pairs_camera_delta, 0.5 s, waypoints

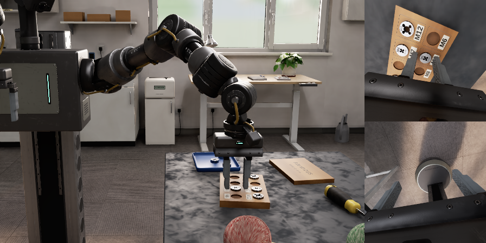R -485 -13 1029, 0 98 22, -100 0 -3, 110. L 130 148 980, -1 98 22, -100 0 -3, 34. Camera 1243, 0 -98 -22

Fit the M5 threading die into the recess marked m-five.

R: position x=+0 y=+0 z=+0 | L: position x=-1 y=+3 z=+0 rotation rx=-0.1 ry=+0.0 rz=+0.1 grip=-21
